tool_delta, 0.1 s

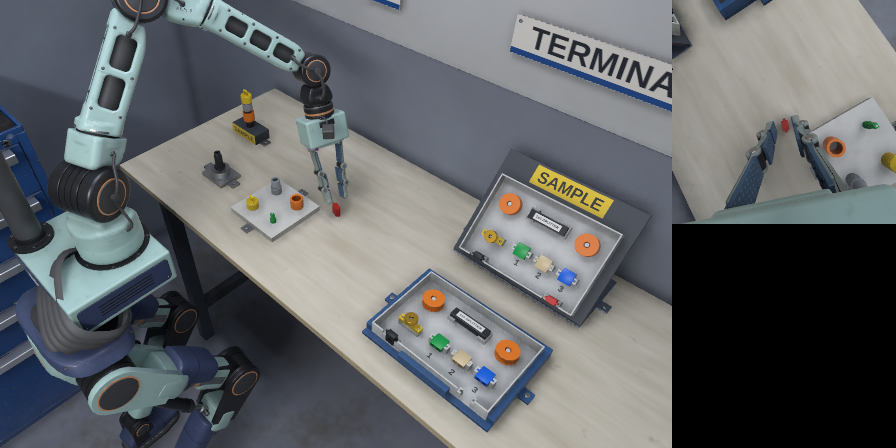R -14 837 980, 16 94 -29, -87 0 -49, 28. Base. Camera 905, -1 69 72, 100 1 0

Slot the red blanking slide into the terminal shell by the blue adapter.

R496499513499500502500 B500500500
